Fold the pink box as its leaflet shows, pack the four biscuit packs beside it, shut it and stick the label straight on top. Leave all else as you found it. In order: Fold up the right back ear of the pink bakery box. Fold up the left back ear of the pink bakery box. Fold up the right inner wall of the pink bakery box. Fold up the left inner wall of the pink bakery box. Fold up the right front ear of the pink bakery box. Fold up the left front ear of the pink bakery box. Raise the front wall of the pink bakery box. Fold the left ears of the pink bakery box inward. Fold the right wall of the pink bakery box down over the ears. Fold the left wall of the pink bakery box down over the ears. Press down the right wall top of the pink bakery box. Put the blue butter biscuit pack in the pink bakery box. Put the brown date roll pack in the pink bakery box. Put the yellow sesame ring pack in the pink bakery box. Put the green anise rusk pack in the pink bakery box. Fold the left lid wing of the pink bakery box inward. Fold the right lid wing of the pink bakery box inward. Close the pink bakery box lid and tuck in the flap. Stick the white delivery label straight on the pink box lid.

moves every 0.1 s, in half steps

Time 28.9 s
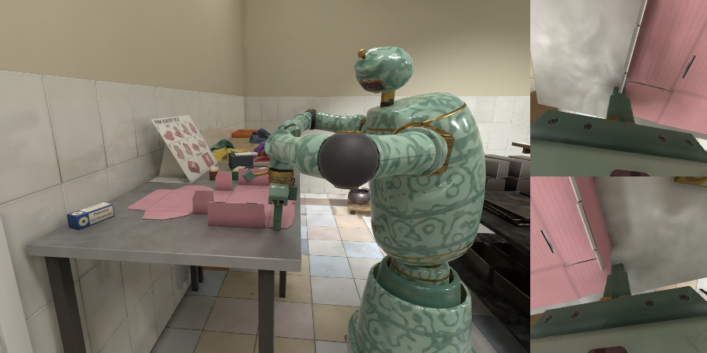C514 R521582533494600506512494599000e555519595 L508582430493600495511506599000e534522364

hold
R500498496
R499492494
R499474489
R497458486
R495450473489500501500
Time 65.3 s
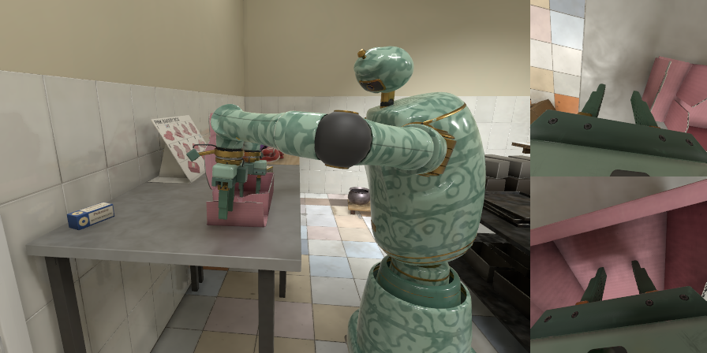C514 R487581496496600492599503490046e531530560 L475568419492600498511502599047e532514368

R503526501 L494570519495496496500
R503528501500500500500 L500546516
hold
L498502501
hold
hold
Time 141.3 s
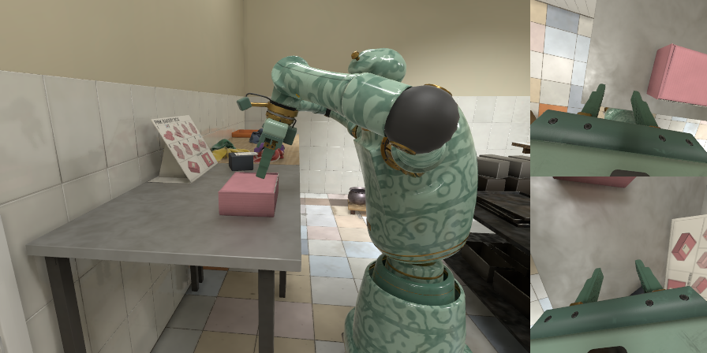C514 R500549560455589492411454495058e580505611 L498540417470595512512491599047e554506352

R495504621498492526500
R495506621500492525500
R496508618499492523500
R496512618497492524500
R496514618498494526500
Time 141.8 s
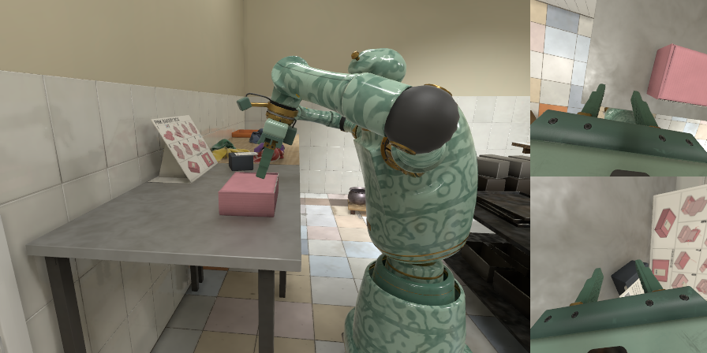C514 R499552595435575485426433489058e603524618 L498540417470595512512491599047e554506352

R497516617498494526500
R496514616498492526500
R496514618500492525500
R496514611499494523500
R499508571500496516500
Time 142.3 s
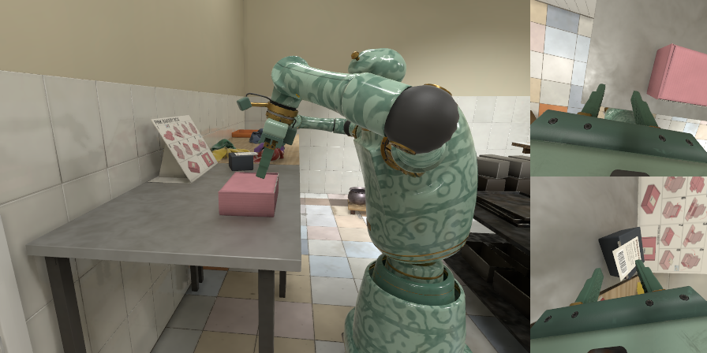C514 R498556625421558479443419486058e611530617 L498540417470595512512491599047e554506352

R502502524
hold
R501498497
R495502498500502500482
R475518495
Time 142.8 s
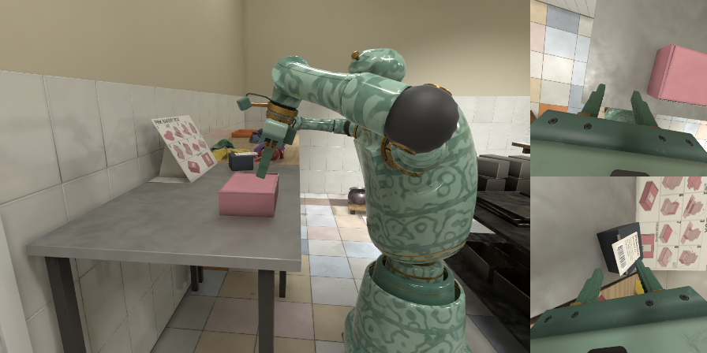C514 R497557626421557479445418486043e611530617 L498540417470595512512491599047e554506352

R454532491502500499500
R450526491
R459510491
R478500494
hold
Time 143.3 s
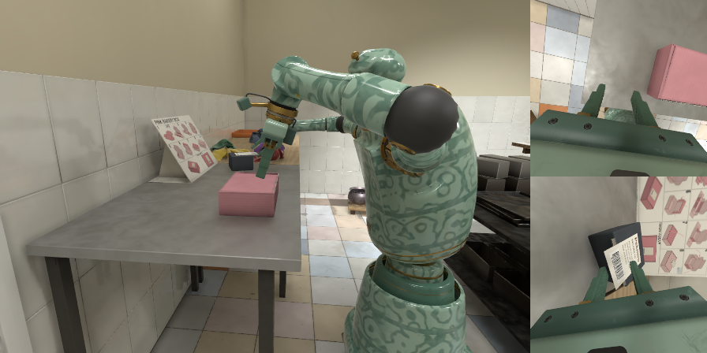C514 R487561624421558480444418485040e601525618 L498540417470595512512491599047e554506352

hold
R500498500500500500460
hold
hold
hold
L497502499499500498500
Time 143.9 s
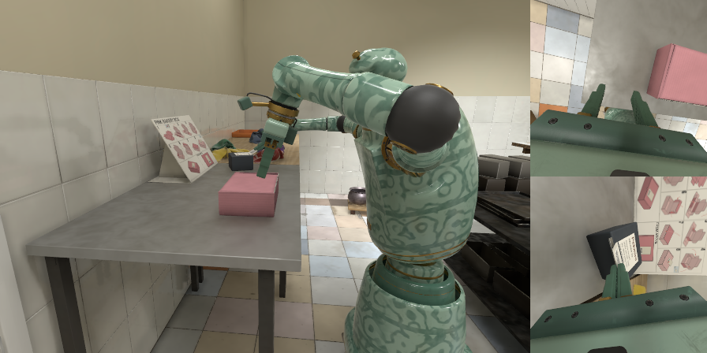C514 R487559625420557480445418486000e601525618 L498539417470595512512491599047e554505353

hold
hold
R499484498
R502452499501500493500
R504416495502500492500
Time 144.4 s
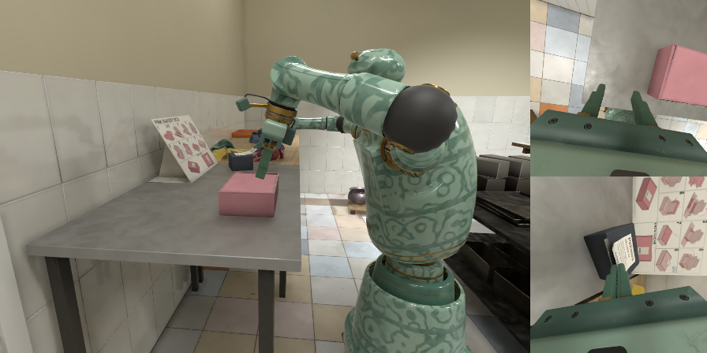C514 R487555624421558480444419486000e601525618 L498540417471595511512492599047e554505353

R505404488503500489500
R502422453502502487500
R499452414501506490500
R501476388503508496500
R504490377502508499500
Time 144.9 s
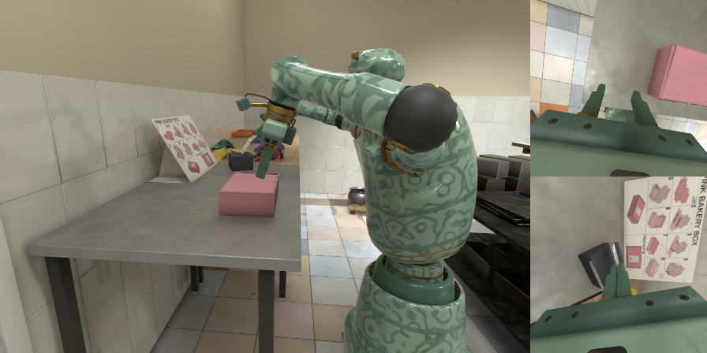C514 R488539612425564483437423486000e599521617 L498540417470595511512492599047e554505353

R505498375500510500500e488488499
R503500376500510500500e479476495
R503500376498508501500e467468493 Le503496501
R503502378497508499500
R503502383499508498500
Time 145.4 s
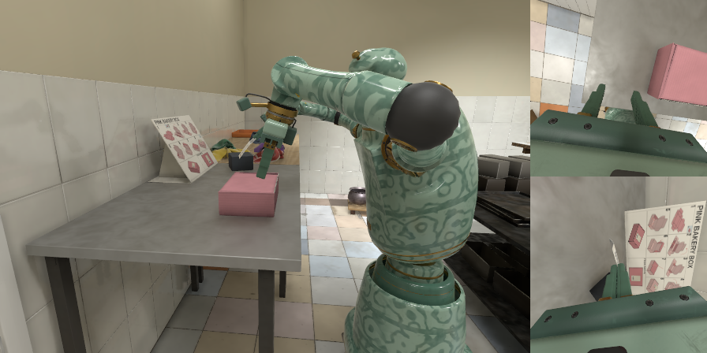C514 R488539576424564491436424492000e592515616 L498540417471595511512492599047e554505353

R504500384500508500500
R506498385500508500500e426446467
R505500386500508500500e421440459
R501500388500508500500e413440444
R502500390498508501500e413446436
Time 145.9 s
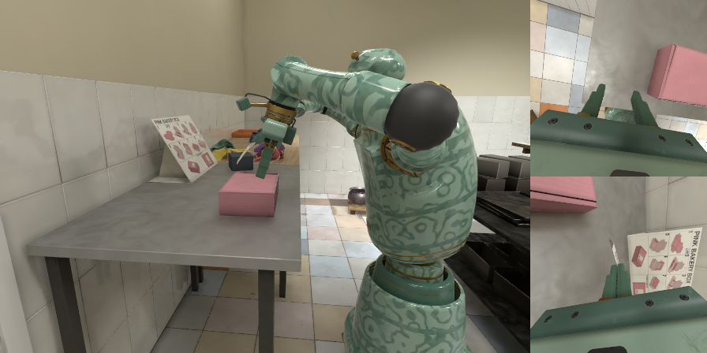C514 R489539545424565497436424496000e572500606 L498540417470595511512492599047e554505353

R503498392498508501500e416446425
R504498393500508500500
R502498394500508500500
R502500394500508500500
R502500394500508500500
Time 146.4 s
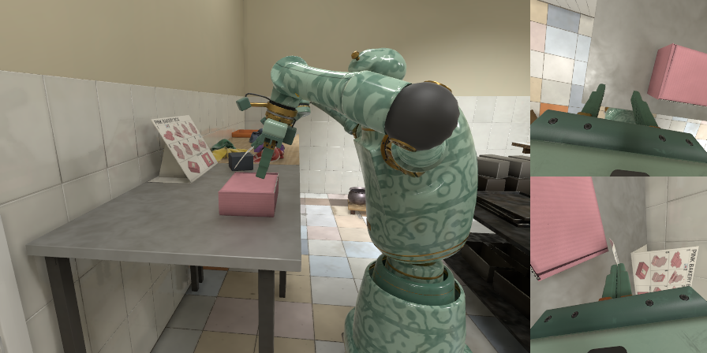C514 R489539519424565502436424502000e551488583 L498540417470595511512492599047e554505353

R504498393500508500500
R504498393500506500500
R504500402501506502500
R504500439
R502498478
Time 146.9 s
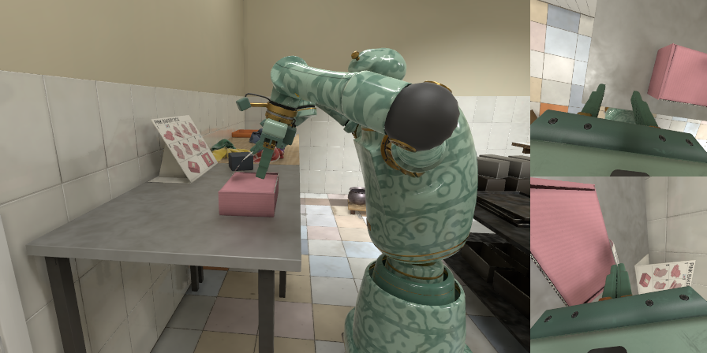C514 R490540491424564508436424506000e540483556 L498540417470595511512492599047e554505353

hold
hold
hold
hold
R515510499
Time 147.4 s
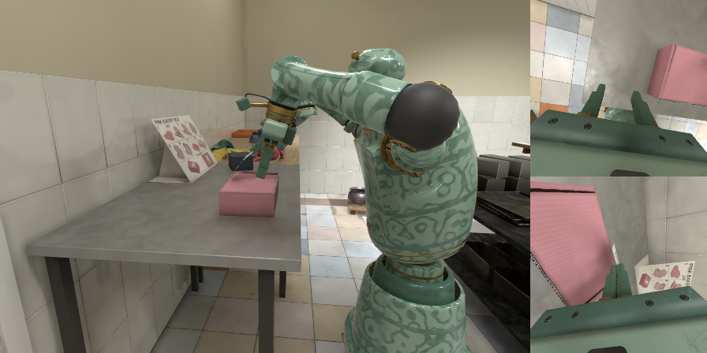C514 R490539491424564508436423506000e540483556 L498540417470595511512492599047e554505353

R531524495497502499500
R535532493
R528536494
R524540498
R520542499
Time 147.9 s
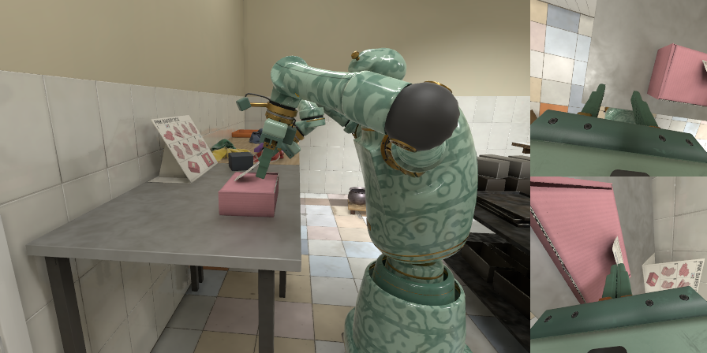C514 R497547489424565508436424507000e538485553 L498540417470595511512492599047e554505353

R520542499
R518542499
R515538499
R512532498
R511518499
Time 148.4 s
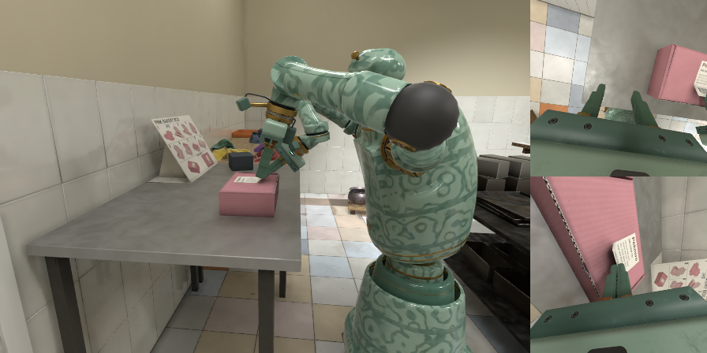C514 R501558489424565508436424507000e535489549 L498540417470595511512492599047e554505353

hold
hold
hold
R500500500500500500500
hold
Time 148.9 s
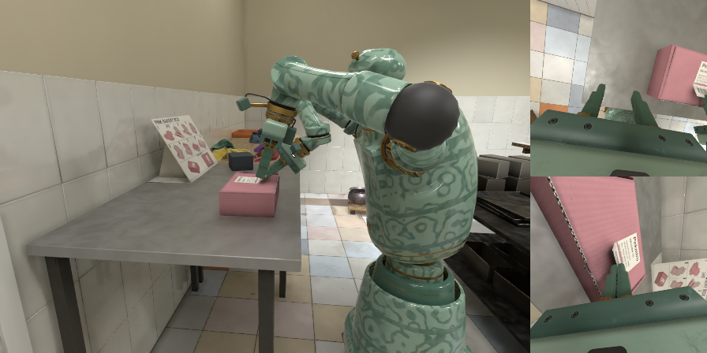C514 R502559489423563508437423508000e535489548 L498540417470595511512492599047e554505353

hold
hold
R500500500500500500500
hold
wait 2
R500500500499500498514
